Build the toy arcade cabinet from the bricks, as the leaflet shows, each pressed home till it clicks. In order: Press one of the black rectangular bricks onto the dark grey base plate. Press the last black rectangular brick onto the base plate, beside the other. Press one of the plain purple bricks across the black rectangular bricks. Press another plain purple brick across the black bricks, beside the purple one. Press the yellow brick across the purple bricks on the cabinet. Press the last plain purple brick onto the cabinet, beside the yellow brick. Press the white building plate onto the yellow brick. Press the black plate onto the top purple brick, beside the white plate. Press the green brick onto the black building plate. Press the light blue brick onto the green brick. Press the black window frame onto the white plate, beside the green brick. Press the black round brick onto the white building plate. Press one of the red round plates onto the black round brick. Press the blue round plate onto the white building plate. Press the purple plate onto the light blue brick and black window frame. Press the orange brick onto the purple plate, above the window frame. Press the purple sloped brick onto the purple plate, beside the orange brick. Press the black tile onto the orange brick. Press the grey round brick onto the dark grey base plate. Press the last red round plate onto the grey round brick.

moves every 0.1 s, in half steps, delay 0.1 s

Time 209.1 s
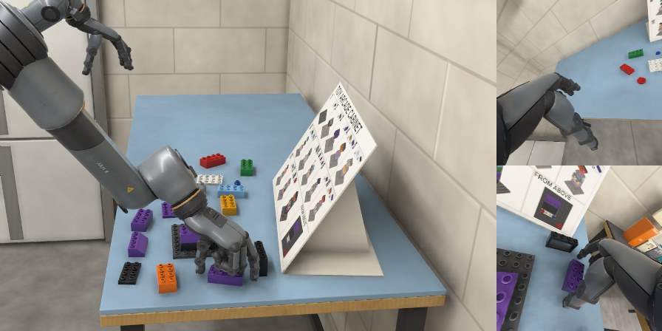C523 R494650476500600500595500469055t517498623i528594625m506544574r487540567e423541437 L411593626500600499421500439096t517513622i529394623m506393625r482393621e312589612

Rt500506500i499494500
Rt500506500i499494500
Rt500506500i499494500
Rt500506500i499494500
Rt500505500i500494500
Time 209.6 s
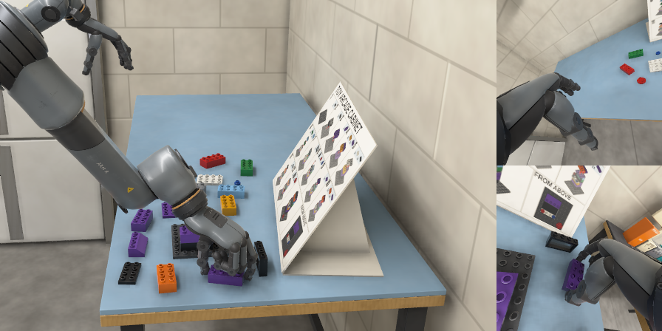C523 R494650475500600500595500469041t517507623i527584625m506544574r487540567e423541437 L411593626500600499421500439096t517513622i529394623m506393625r482393621e312589612

Rt500506500i499493500
Rt501523498i498478497m500500498r500500497
Rt503538493i497464491m500500497
Rt504543490i496460488m500500497r500500497
Rt506543490i496459487m500500497r500500497
Rm500500497r500500497
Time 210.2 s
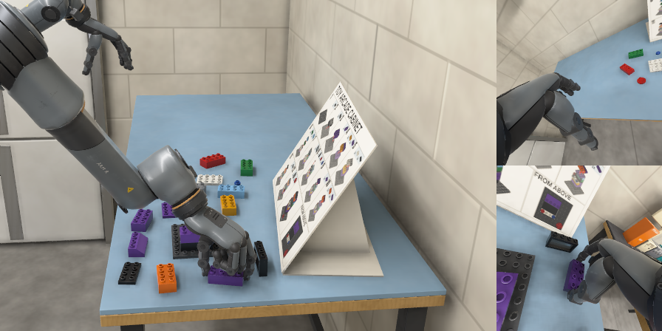C523 R494650476500600500595500469036t512510623i527582625m506544571r487540564e423541437 L411593626500600499421500439096t517513622i529394623m506393625r482393621e312589612

Rt510542489m500500497r500500497
Rm500500497r500500497
R498484500
R496458504500498500500m500500497r500501497
R489440524500494500500
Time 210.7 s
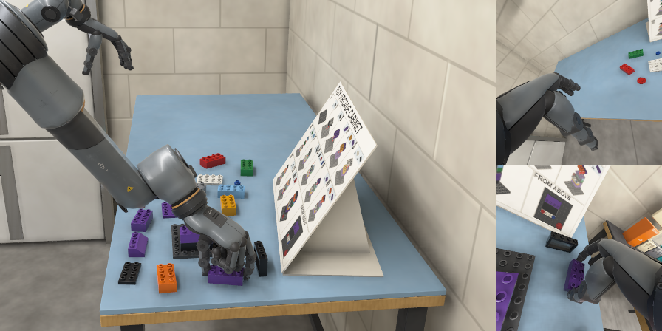C523 R494648476500600500595500469036t514510623i527582625m506544567r487540559e423537436 L411593626500600499421500439096t517513622i529394623m506393625r482393621e312589612

R474436555500490502500t509542489m500500497
R460446577500486502500m500501498r500501499
R454460587500486500500
R456474585500486500500
R460488579500486500500
